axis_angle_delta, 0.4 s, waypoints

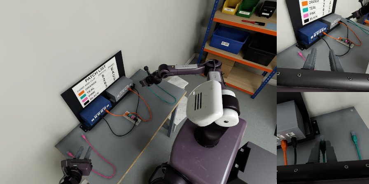R 611 -363 88, 70 -16 -69, -22 -98 0, 13. L 479 265 232, 53 -75 -39, -82 -57 0, 30. Base. Camera 80 298 965, 43 -49 -76, -79 -60 -6

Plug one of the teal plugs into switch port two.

right position: -5.9 13.2 4.0; rotation: -0.04 -0.16 0.99 4.7; gripper: 0.0
left position: 0.0 0.0 0.0
base: 0.0 0.0 0.0
